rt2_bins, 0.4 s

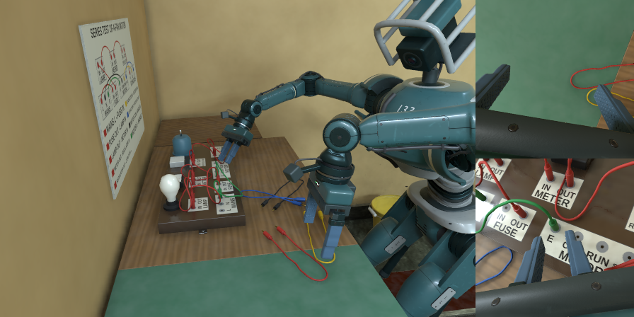R 586 -265 90, 54 39 -75, 58 -82 -1, 28. L 443 358 174, 19 0 -98, 0 -100 0, 110. Base. Camera 641 956 595, -8 -92 -38, -99 10 -5

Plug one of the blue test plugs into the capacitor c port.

0 105 129 161 134 182 117 190 128 128 128 128 128 128 0 128 128 128
